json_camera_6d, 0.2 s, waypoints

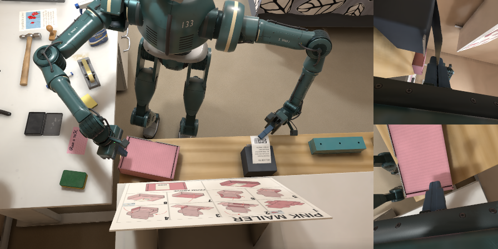R -233 105 1078, 29 47 83, -17 88 -44, 0. L 306 49 1200, -73 59 -34, 8 -42 -90, 0. Base. Camera 1223, 8 -43 -90
{"right": {"position": [-0.233, 0.105, 1.078], "rotation": [0.942, 0.013, -0.337, -0.171, 0.880, -0.443], "gripper": 0.000}, "left": {"position": [0.306, 0.049, 1.200], "rotation": [0.674, 0.691, -0.262, 0.083, -0.423, -0.902], "gripper": 0.000}, "base": [0.000, 0.000, 0.000]}

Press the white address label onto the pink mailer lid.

{"right": {"position": [-0.233, 0.106, 1.078], "rotation": [0.942, 0.013, -0.336, -0.170, 0.880, -0.443], "gripper": 0.000}, "left": {"position": [0.300, 0.012, 1.161], "rotation": [0.673, 0.691, -0.261, 0.085, -0.424, -0.902], "gripper": 0.000}, "base": [0.000, 0.000, 0.000]}
